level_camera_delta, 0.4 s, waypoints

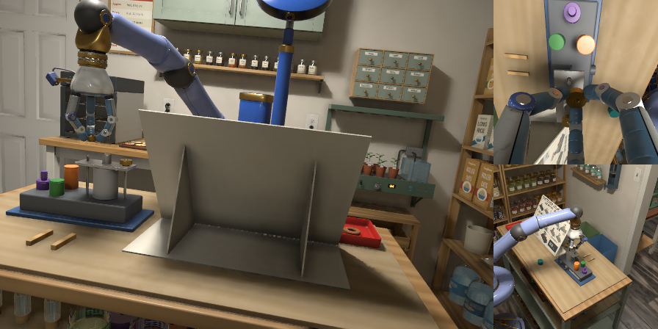R -342 115 782, 0 100 1, 54 -1 84, 21, tips 0 -18 146, 17 10 147, -15 9 147. Base. Camera 313, 2 18 98, 99 -11 0

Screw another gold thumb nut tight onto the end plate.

R497506490499485500485t500509496i487493494m513492493 B500500500
